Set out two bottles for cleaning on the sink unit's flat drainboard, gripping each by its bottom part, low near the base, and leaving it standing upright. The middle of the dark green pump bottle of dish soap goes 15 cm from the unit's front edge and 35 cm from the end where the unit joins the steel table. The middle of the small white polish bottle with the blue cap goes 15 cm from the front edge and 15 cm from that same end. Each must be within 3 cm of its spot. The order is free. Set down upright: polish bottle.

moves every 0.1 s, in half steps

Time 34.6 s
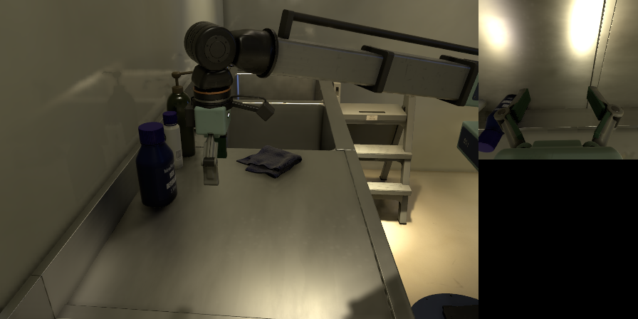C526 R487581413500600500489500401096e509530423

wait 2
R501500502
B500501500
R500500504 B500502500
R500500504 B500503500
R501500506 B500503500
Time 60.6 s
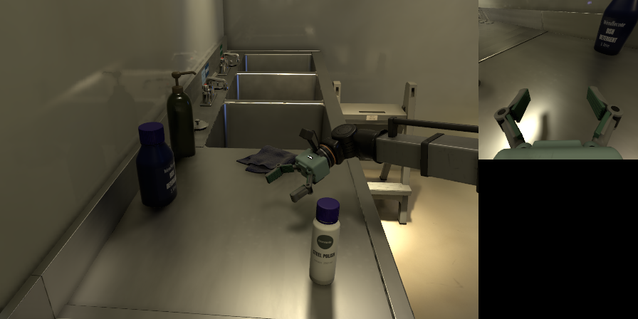C526 R520621465418534454452500587096e584597470

R438492639500516500500
R436492640500516500500
R438494639500516500500
R438494639500516500500
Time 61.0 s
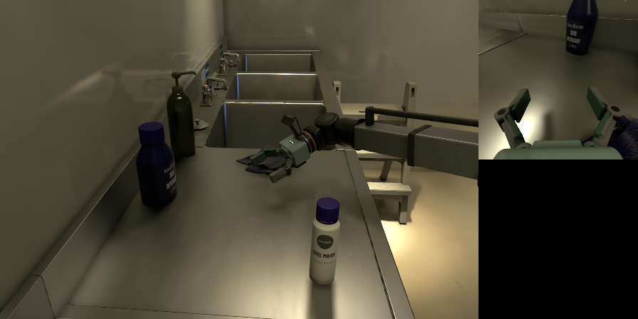C526 R510620487414534461459501591096e575597488

R438492639501516502500
R438492639501516502500
R438492639500516500500
R438492639500516500500
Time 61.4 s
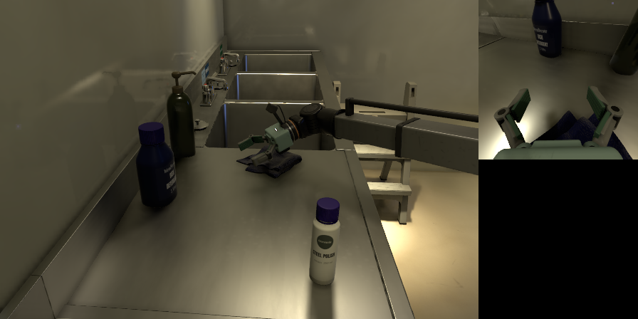C526 R500619509411534469467500594096e567596505

R438494639500516500500
R438494639502516499500
R435494636502516499500
R432496631500516500500
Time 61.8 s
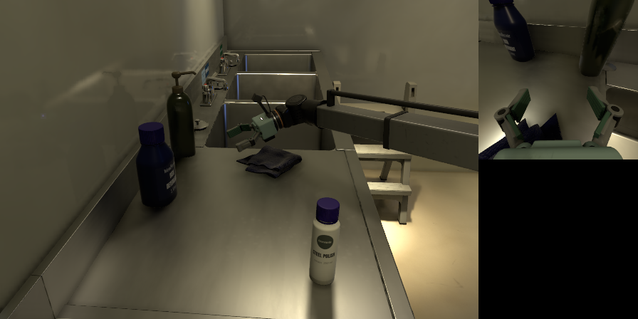C526 R491618528409534475474500596096e558595523

R424502619500516500500
R419508602500516500500
R423514570500514500500
R435516540500512500500
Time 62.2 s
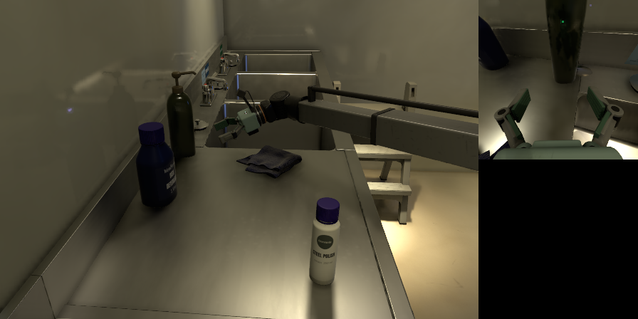C526 R478619546408535483482500598096e547596536

R458512515
hold
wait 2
R500500500
hold
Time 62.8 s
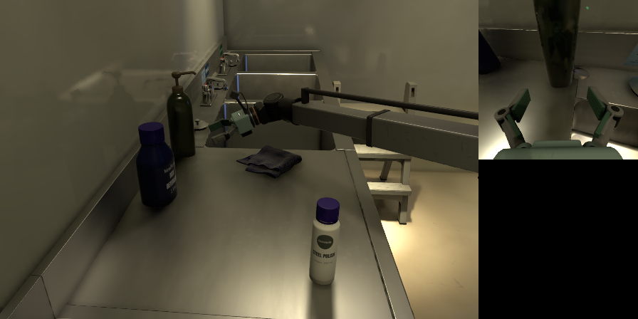C526 R474620547407534486485500599096e542598536

hold
R489506501500498500500
R475512499500496500500
R454520498500494500500
R436526499500492500500
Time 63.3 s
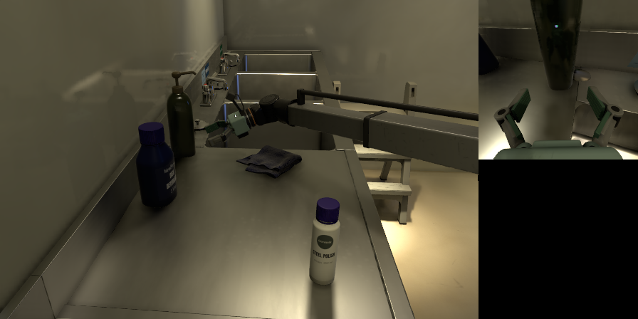C526 R471621547407534484483500599096e539599537

R426524495
R421522491500494500500
R422514488
R428508487
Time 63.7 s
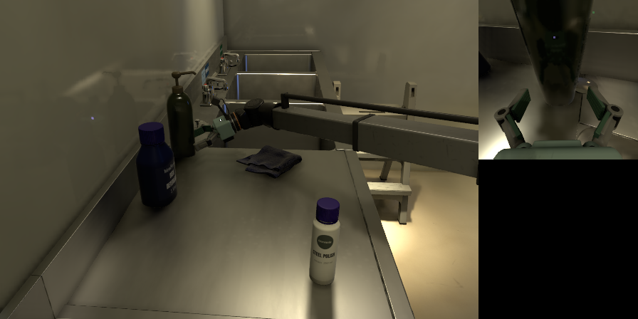C526 R458625546408534481480500598096e528602538

R437506487
R449504488
R468502494
hold
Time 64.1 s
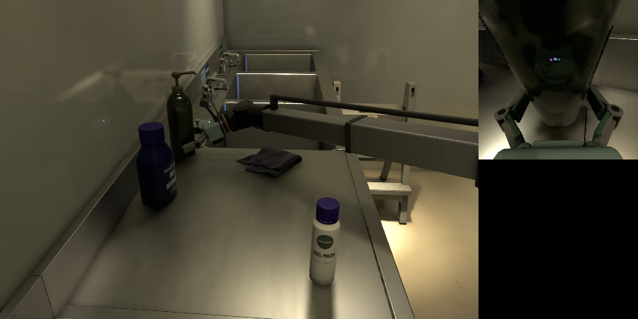C526 R450626545408534481480500598096e519603537

hold
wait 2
R500500500500500500465
hold
hold
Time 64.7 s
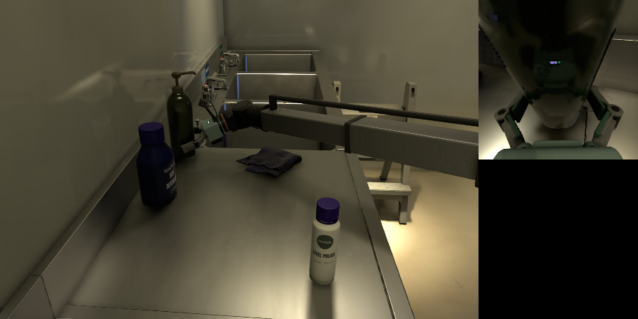C526 R450626545408534481480500598096e519603537

hold
hold
hold
R502494499
R506482499
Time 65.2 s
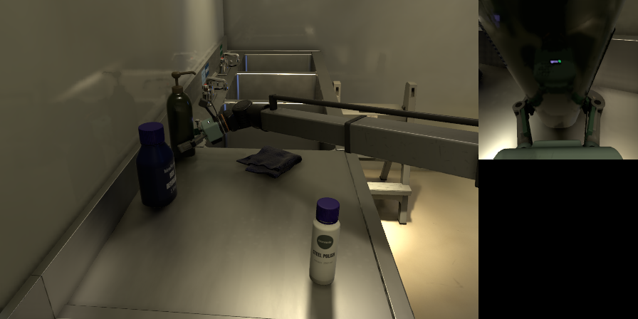C526 R450625545408534481480500598067e519603537

R522470495500500500490
R544454489
R568448479501500502500
R587448469
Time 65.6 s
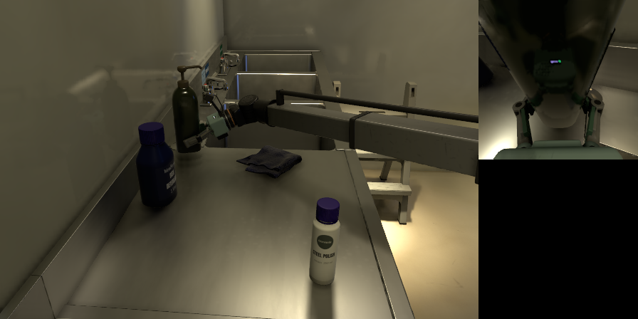C526 R456620543408535481480500598067e523598535

R596456460
R595464454
R580476455
R561484462
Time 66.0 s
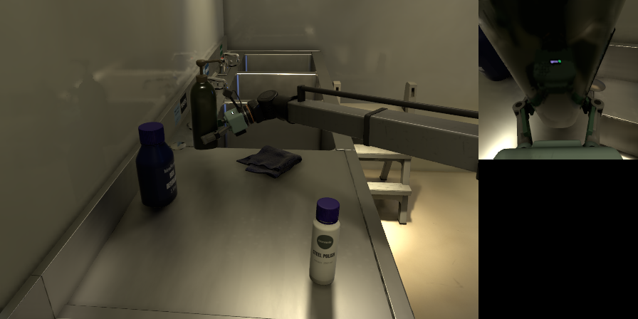C526 R469615537408534481480500598067e538593528

R541488475
hold
R511494495
hold
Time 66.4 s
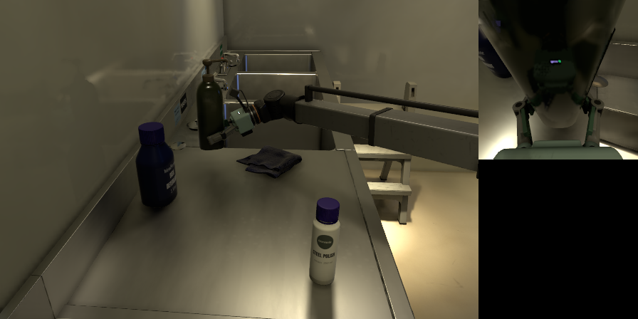C526 R474614534408534481480500598067e542592525

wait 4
R502494499
hold
hold
R513496487
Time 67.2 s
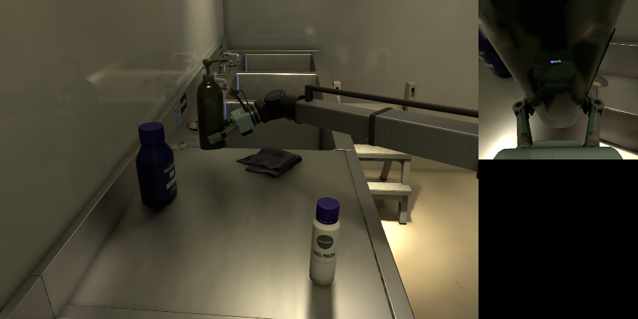C526 R474614533408534481480500598067e543592525

R524496472
R545496448500498500500
R561494426
R577496405500496500500
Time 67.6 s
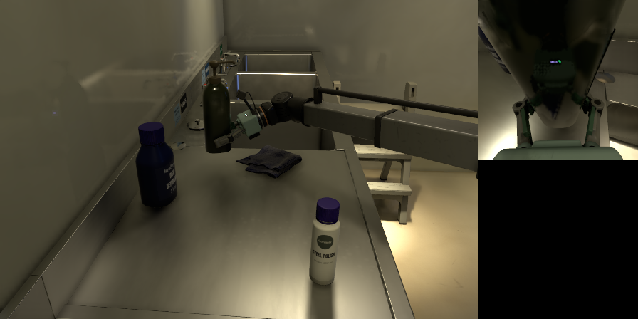C526 R479614527408534480479500598067e548592519

R586496391
R593496383500496500500
R595496382
R595496382500496500500
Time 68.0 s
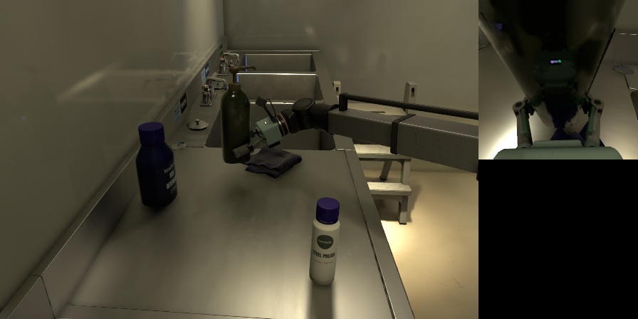C526 R495614508409534479477500597067e561592503

R595496382
R595496382500496500500
R595494382
R595494382500496500500
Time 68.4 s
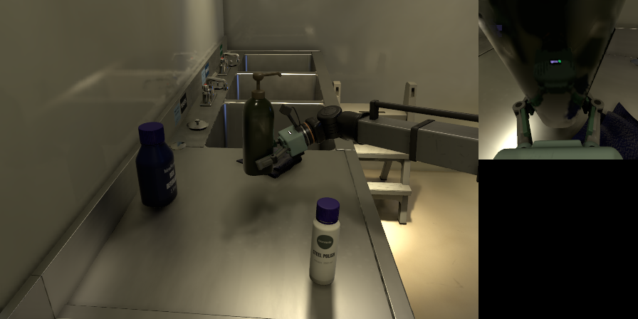C526 R510614489409534478476500597067e576591485

R595496382
R595496382500496500500
R595498382498496501500
R591500384
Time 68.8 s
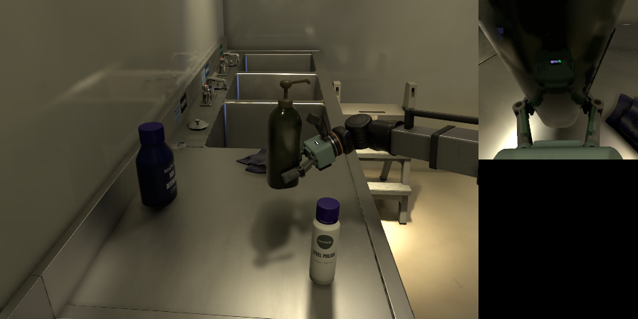C526 R525614470409534476474500597067e591591467

R589504388500496500500
R581514398500496500500
R570526413
R553540433
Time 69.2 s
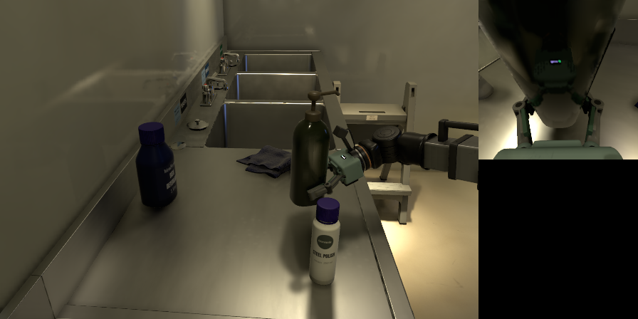C526 R537617455409534475473499596067e604592451

R538550451499498498500
R525550469
R514546484
R508530494
